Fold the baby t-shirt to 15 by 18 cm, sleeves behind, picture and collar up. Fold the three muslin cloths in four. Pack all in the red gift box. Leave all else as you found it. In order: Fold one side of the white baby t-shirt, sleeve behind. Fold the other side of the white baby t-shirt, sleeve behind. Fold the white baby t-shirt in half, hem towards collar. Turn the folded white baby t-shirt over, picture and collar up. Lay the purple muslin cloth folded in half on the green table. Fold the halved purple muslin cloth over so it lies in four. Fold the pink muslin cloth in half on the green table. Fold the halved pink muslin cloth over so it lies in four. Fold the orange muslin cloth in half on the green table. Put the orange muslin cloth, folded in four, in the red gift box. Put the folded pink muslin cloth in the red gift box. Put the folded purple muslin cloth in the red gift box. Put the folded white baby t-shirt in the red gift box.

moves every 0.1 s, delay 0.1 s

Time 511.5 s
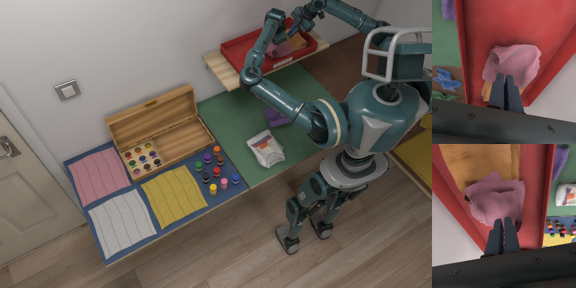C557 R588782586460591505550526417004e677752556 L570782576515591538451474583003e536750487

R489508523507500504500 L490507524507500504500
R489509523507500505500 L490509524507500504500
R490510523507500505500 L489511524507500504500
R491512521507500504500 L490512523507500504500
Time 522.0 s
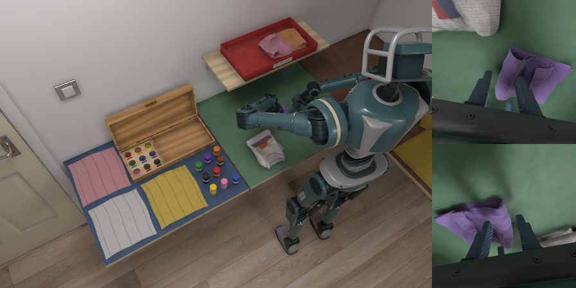C557 R605883541467593488532499405040e694804545 L587882534534593512468500595040e536793472

R500511499 L500510499
R499511499 L500510499
R499510500 L500510500
R499510500 L500510500
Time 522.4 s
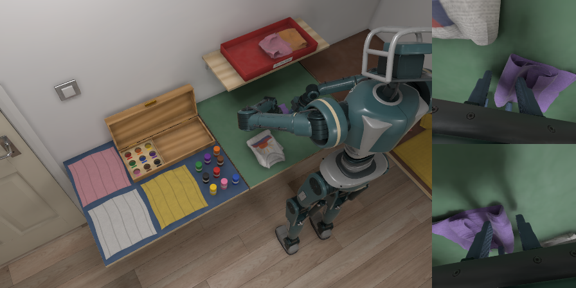C557 R605888540467593488533499405040e693806543 L587887534534593512468500595040e537796472

R500508500 L500508500
R500506500 L500506499
R500503500 L500503500
hold
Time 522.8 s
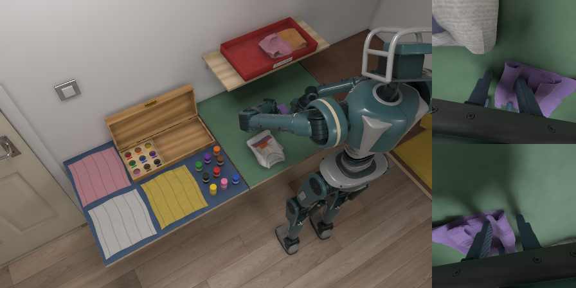C557 R605891540466593488533500405040e692807542 L587890534534593512468500595040e539797472

hold
hold
R500502502500500500490 L499502502499500500490
R499502504 L498502504
hold
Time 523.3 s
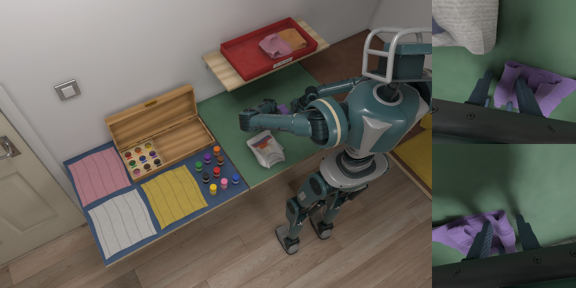C557 R604891541466593489533500405035e692808542 L587890534534593512468500595036e539797472

R500502501
hold
hold
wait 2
R499502503500500500491 L499502502500500500491
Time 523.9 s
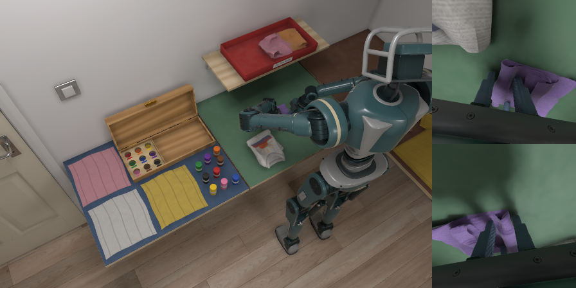C557 R604891541466593488533500405030e692807542 L586890535534593512467500595030e539798473

R499502505 L498502504
hold
hold
hold
hold
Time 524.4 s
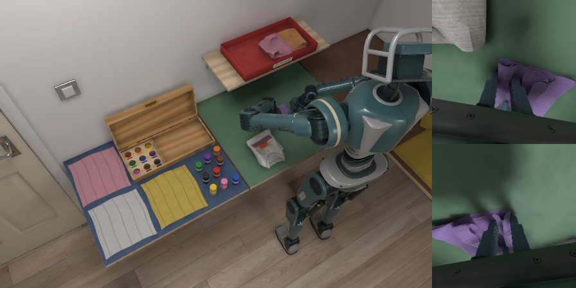C557 R604891542466593488533500405021e691807542 L586890536534593512467500595021e540798473

hold
R500503503500500499490 L499502502500500500490
R499503505 L498502504
hold
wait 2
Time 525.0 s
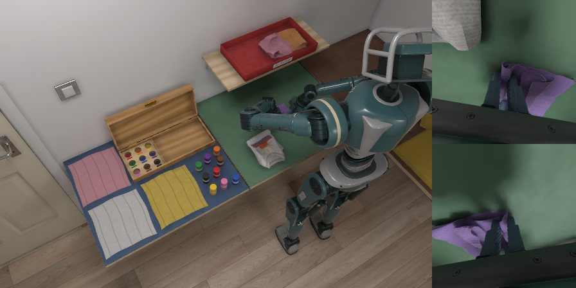C557 R603891543466593488533500406012e690807542 L586890537534593512467500595012e540798474

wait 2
R500503503500501500494 L499502501499500500494
R500503504500501500494 L498502502499500500494
R500503504500500499494 L498502502500500501495
L498503501
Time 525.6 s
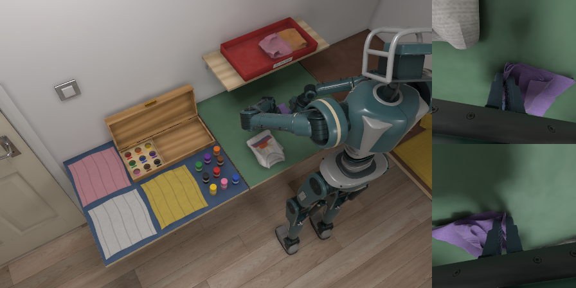C557 R603891544466593488532500405004e690807541 L586890538535593512467500595005e540798474

hold
hold
hold
hold
R501495502 L498495500
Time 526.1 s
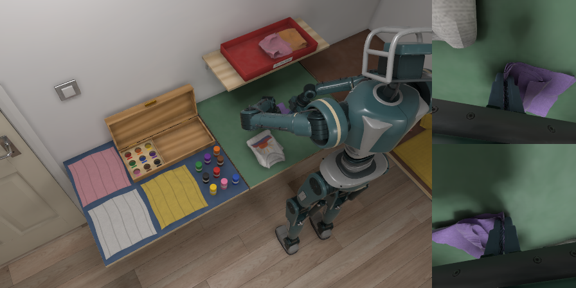C557 R603891544466593488533499406004e690807541 L586890538534593512467499595004e540798474

R501487501 L499487499e494490501
R501477500 L499478499
R503470498e510486513 L501471498
R504468497500499500500e511484513 L502468497
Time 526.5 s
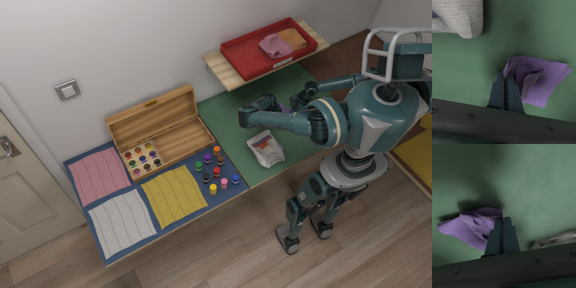C557 R603884544466593488532500405003e692805544 L586883538534593512467499595004e538794474

R505468497e511485512 L504469496499499500500
R506468497500498500500 L506469495499498500500
R507469496500497500500 L507469494500497500500
R508470496500497500500 L508470494500497500500
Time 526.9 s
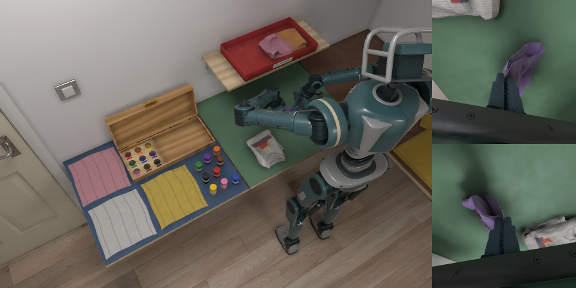C557 R605870543466593488535500406003e697799549 L588869536534593513465500594004e533788472

R510471496 L509470494
R511470496500498499500 L511470494499498500500
R512471496500497499500 L512471495499497501500
R513471496500497499500 L513471495e497486503
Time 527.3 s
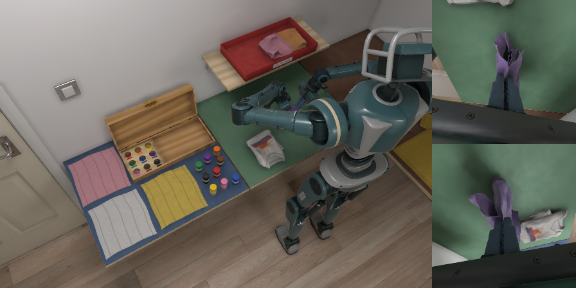C557 R610857541467594487538500407003e702793552 L592856533533593514462500592004e530783470

R513471497500498499500 L513471496499498501500
R512471499500498499500 L513471497499498501500
R511471501500497499500 L512471500500498500500
R510471503500497499500e508481507 L510471502500498500500
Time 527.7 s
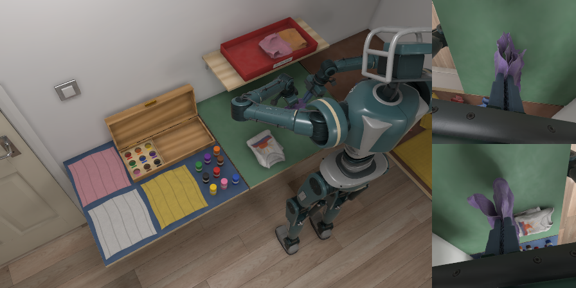C557 R615844540469594486541500409003e707787555 L598844532531594514459500591004e529777472

R509470505 L509470504500498500500
R509470506500498500500 L509470505500498501500
R509470507501498500500 L509469505500498501500
R508470507501497499500 L509469505500498501500
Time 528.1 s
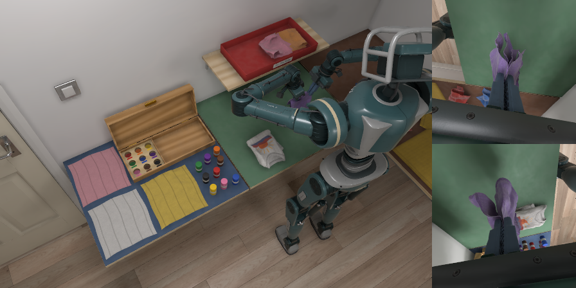C557 R619831542469594485544500410003e711780557 L602831533530594516456499590004e529773475

R508470507 L509470505500498500500e503484510
R508469506501498500500 L509470505500498500500
R509470506501498500500 L509469505500498501500
R508470507501498500500 L508470505501498501500
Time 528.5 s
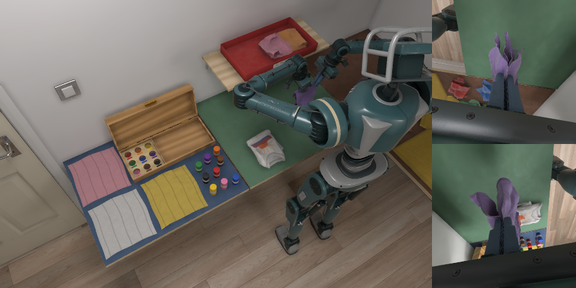C557 R622818544470594485547501412003e714773558 L606817535529594517453499588004e531767479

R507469507501498500500 L507470506501498501500
R506469508501498500500 L506468507501498501500
R505468510501499501500 L505467509
R504468512502499501500 L504468511502499501500
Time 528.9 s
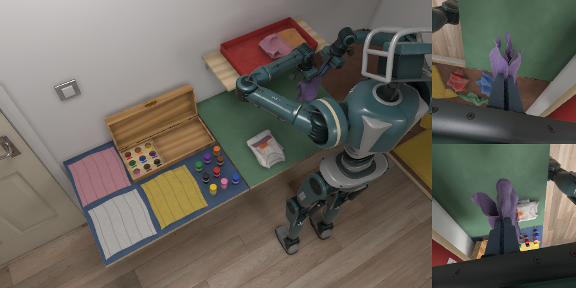C557 R625805547470594486549503413003e716767559 L609804538527594519451497587004e533760483

R503469513502498501500 L502469512502498501500e506481508
R500472514502499501500 L501472513502498501500
R499475515502499501500 L499475515502499501500
R495479519502500501500e495487501 L495480518
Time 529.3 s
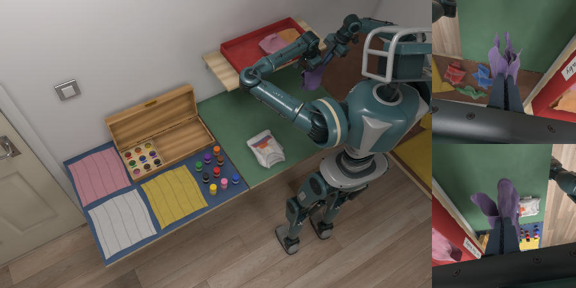C557 R626792553468594488551506414003e717761559 L610791543526594522449494586004e536753487

R492483522502500501500e491488502 L491483521501500501500
R491489521e491491501 L491488520501500501500
R493494516501500500500e492496501 L493493515501500501500
R496497509 L496497508
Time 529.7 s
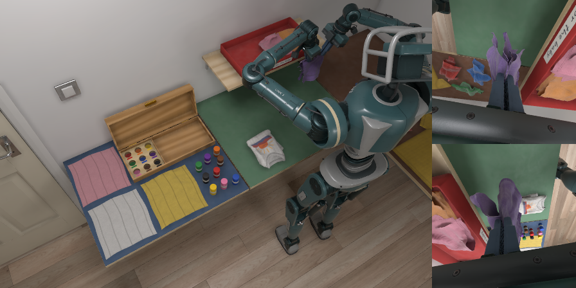C557 R623785561467594489551508415003e714757560 L607785552525594524449492586004e539750490

hold
hold
hold
hold
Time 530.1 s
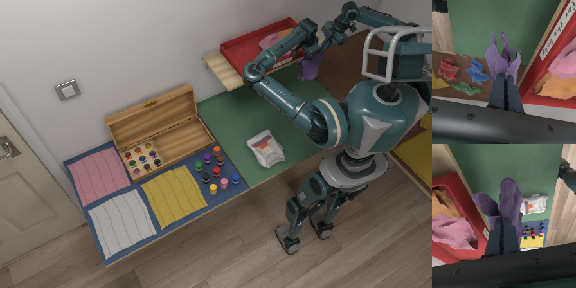C557 R623785563467594490551508415003e713756560 L607784553525594524449492586004e539749490

hold
hold
hold
hold
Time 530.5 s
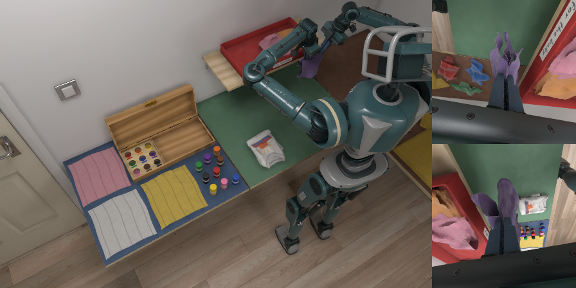C557 R623785563467594490551509415003e713756560 L606784553525594524449492586004e539749490

hold
hold
hold
hold
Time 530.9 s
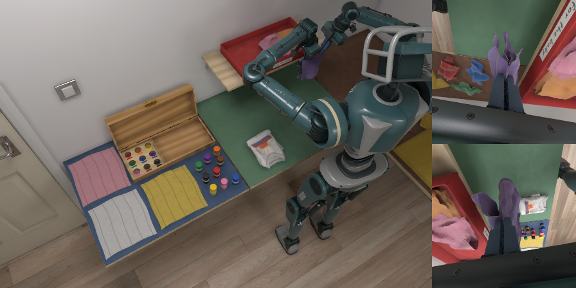C557 R623785563467594490551509415003e713756560 L606784553525594524449492586004e539749490

hold
hold
hold
hold
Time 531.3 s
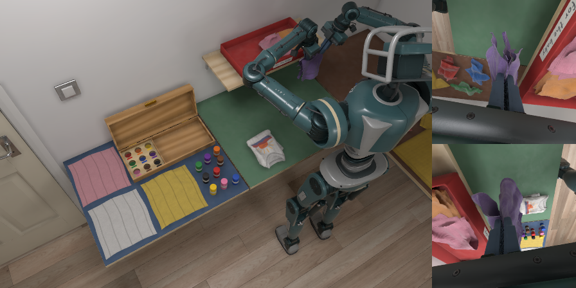C557 R623785563467594490551509415003e713756560 L606784553525594524449492586004e539750490

hold
hold
R498500504 L497501503
R496501508501500501500 L495501507501500501500
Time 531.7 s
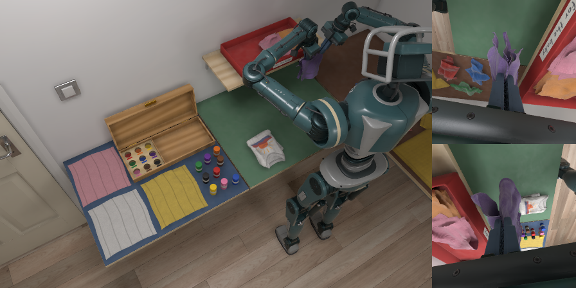C557 R623785563467594490551509415003e713756560 L606784553525594524449492586004e539750490

R493502511502500501500 L493502511502500501500
R492502514502500501500 L492502514502500501500
R491502515502500501500 L490502515502500502500
R491502515502500501500 L490502515
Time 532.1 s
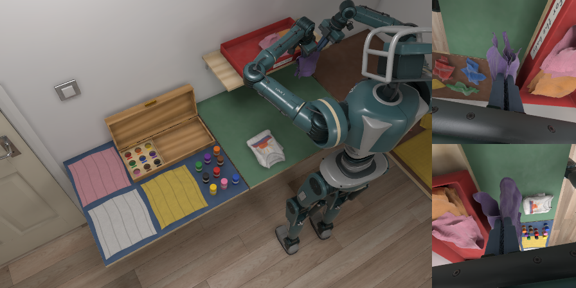C557 R620786568466594492551511415003e710757560 L603785558524593526449489585004e540750491

R491502515503500501500 L491503515502500501500
R491502516 L491503514502500501500
R491502515502500501500 L490502514502500502500
R491502515502500502500 L490502515502500502500
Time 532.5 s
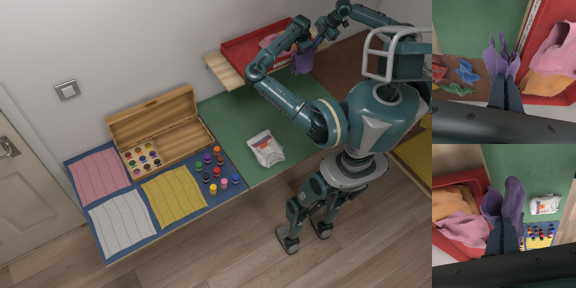C557 R616787574465593494551514415003e706757561 L599786564522593529449486585004e541751492

R491503516503501502500 L491502515502500501500
R491503516 L491503515502500501500e502498502
R491502515502500501500 L490503515503500502500
R491502515503500501500 L490503514
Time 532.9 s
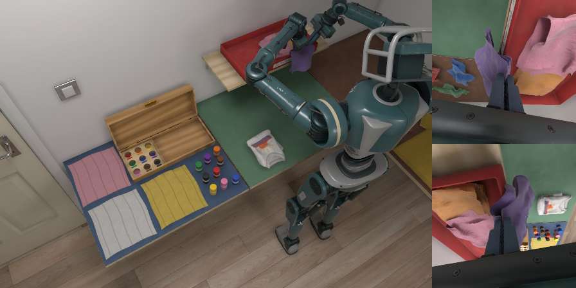C557 R612788581463593497550517415003e703758561 L596787571520593532450482585004e542751494

R491503515503500502500 L491503514502500501500
R491503515502500502500 L490503515502500502500
R491503516503500501500 L490503515503500502500
R491503516503501501500e491497499 L491503514503500502500
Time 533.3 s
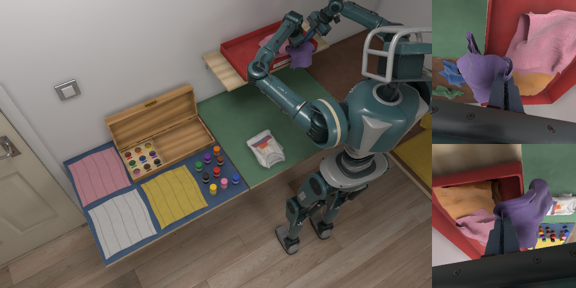C557 R608789587461592500550522416003e699758560 L592788578518592535450478584004e543752495

R491503515503501502500e493498499 L491504514503500502500
R491503515503500502500e492499499 L491504515503499502500
R491504515504500502500 L491504515503500502500
R491504514504500502500 L491503514503500502500
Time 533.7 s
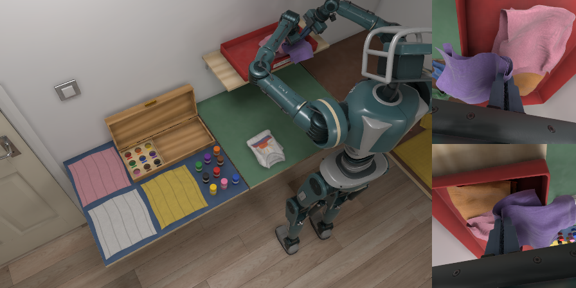C557 R604791594459591504550526417003e695757560 L588790584516591539451473583004e545753497

R493503511503500501500 L493503510503500502500
R495501508502500501500 L495502507
R498500504 L497501504
hold
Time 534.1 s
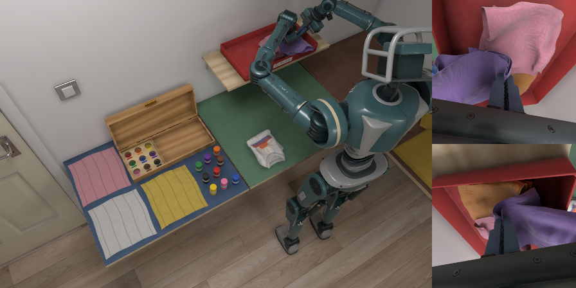C557 R601792598457590507549530418003e691758560 L585791588514590542451470582004e546754498

hold
hold
hold
hold
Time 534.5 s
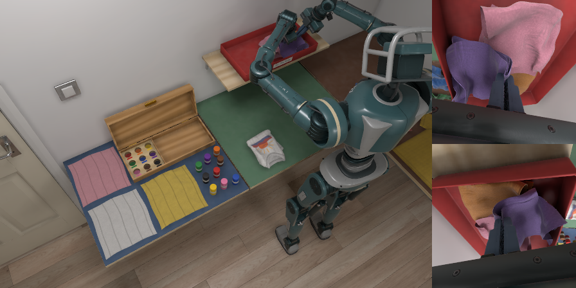C557 R601792598457590508549530418003e691758560 L585791588514590542451470582004e547754498

hold
R499501502 L498501502501500501500
R498502505501500501500 L497502504
R496503507502500501500 L496503506501500501500
R495504508502500501500 L495504507501500501500
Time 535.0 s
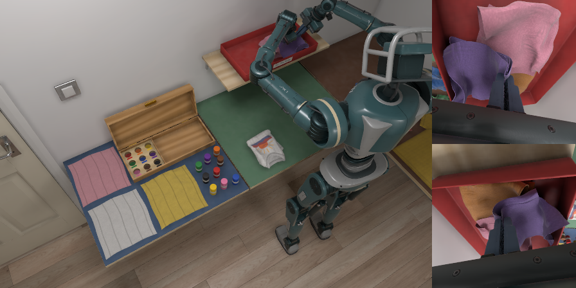C557 R601792599456590508549531418003e691758560 L585791589513589543452468582004e547754498

R495504508 L495505507501500501500
R496504508501500501500 L495505507
R496505508 L495504507501500501500
R496505508501501500500 L495504508
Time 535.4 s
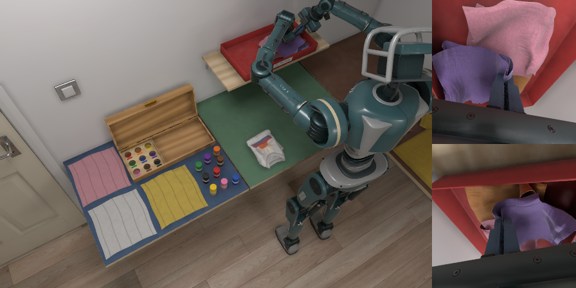C557 R599794602455589509549533419003e688759559 L583793592513589544452467581004e548755500

R495504508 L495505507
R495504508 L495505507
R495505508 L495505507
R496506508 L495505507
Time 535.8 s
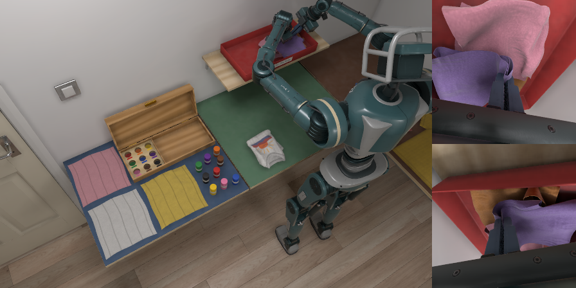C557 R597796605455589510548534419003e684759558 L581795596512589544452466581004e550756501

R496506507 L495505507
R496505507 L496505507
R497504506 L497504505
R498503505 L498503503
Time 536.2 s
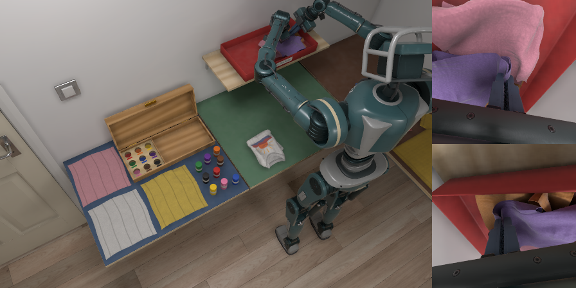C557 R595799608455589510548534419003e679760557 L579798599512589544452466581004e552757503

hold
L499500501
L499500500
hold
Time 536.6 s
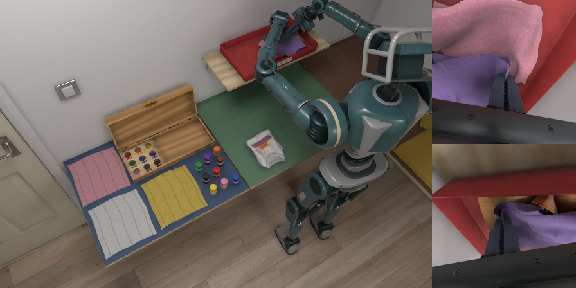C557 R595799609455589510548534419003e677760556 L578798600512589544452466581004e553758503

hold
R502499498 L501499497
R504497495 L503497494
R506494491 L505494491e493495494
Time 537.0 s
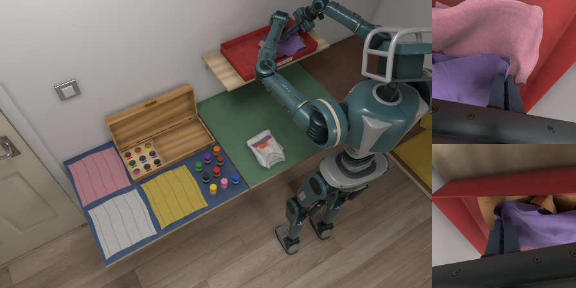C557 R595799609455589510548534419003e678760556 L579798599512589544452466581004e552758503

R507492489 L506492489e491493493
R507491489 L507492489500500500500e492494494
R507491489 L506491490
R507491489 L506491490
